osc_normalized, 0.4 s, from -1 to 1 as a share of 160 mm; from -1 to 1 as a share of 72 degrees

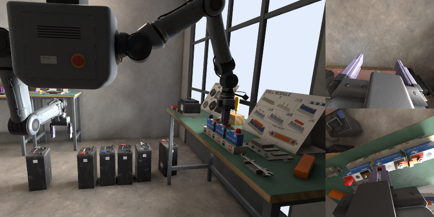R 171 -679 933, 0 0 -100, 100 -3 0, 12. L 454 259 751, 0 0 -100, 0 -100 0, 94. Base. Camera -770 -295 1175, 98 -7 -19, -6 -100 3

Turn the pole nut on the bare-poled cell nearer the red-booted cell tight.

[0.033, -0.022, -0.001, 0.001, -0.003, -0.711, 1.00, 0.000, 0.000, 0.000, 0.000, 0.000, 0.000, -1.00, 0.000, 0.000, 0.000]
